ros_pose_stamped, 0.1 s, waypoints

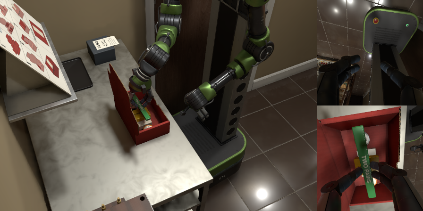R 485 136 954, 0 -1 -100, -99 16 0, 15, tips 0 -24 145, 12 7 146, -12 9 146. L 173 153 719, -41 2 -91, 2 -100 -3, 43, tips 0 31 146, 12 -29 146, -12 -30 147. Base. Camera 951 1010 2013, -36 -57 -74, -84 54 0
right_pose: {position: {x: 0.4849, y: 0.1355, z: 0.9539}, orientation: {x: 0.649, y: -0.760, z: 0.003, w: 0.005}}
right_gripper: {position: 0.0149}
right_thumb: {thumb_x: 0.0000, thumb_y: -0.0239, thumb_z: 0.1445}
right_index: {index_x: 0.0115, index_y: 0.0074, index_z: 0.1460}
right_middle: {middle_x: -0.0115, middle_y: 0.0089, middle_z: 0.1460}
left_pose: {position: {x: 0.1732, y: 0.1533, z: 0.7192}, orientation: {x: -0.978, y: -0.015, z: 0.207, w: 0.012}}
left_gripper: {position: 0.0430}
left_thumb: {thumb_x: 0.0000, thumb_y: 0.0308, thumb_z: 0.1456}
left_index: {index_x: 0.0115, index_y: -0.0291, index_z: 0.1462}
left_middle: {middle_x: -0.0115, middle_y: -0.0296, middle_z: 0.1465}
base: {forward: 0.0000, left: 0.0000, turn_left: 0.000}

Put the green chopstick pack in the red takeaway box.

right_pose: {position: {x: 0.4883, y: 0.1436, z: 0.9254}, orientation: {x: 0.646, y: -0.763, z: -0.001, w: 0.000}}
right_gripper: {position: 0.0004}
right_thumb: {thumb_x: 0.0000, thumb_y: -0.0117, thumb_z: 0.1405}
right_index: {index_x: 0.0115, index_y: -0.0015, index_z: 0.1421}
right_middle: {middle_x: -0.0115, middle_y: -0.0009, middle_z: 0.1421}
left_pose: {position: {x: 0.1722, y: 0.1527, z: 0.7196}, orientation: {x: -0.978, y: -0.015, z: 0.207, w: 0.012}}
left_gripper: {position: 0.0434}
left_thumb: {thumb_x: 0.0000, thumb_y: 0.0303, thumb_z: 0.1451}
left_index: {index_x: 0.0115, index_y: -0.0297, index_z: 0.1457}
left_middle: {middle_x: -0.0115, middle_y: -0.0300, middle_z: 0.1460}
base: {forward: 0.0004, left: -0.0004, turn_left: 0.000}
